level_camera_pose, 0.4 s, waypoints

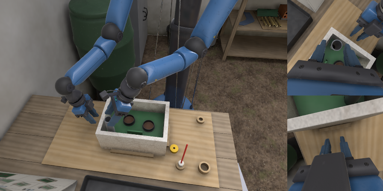R -254 752 510, 31 95 -5, -15 0 -99, 28. L -151 645 438, -52 84 -16, -30 0 95, 50. Base. Camera 850, -2 76 65, 100 2 0
R436688377531595495485500401028 L462661360448584484470500595050 B500500500

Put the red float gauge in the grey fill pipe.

L481654353451585478459500591050
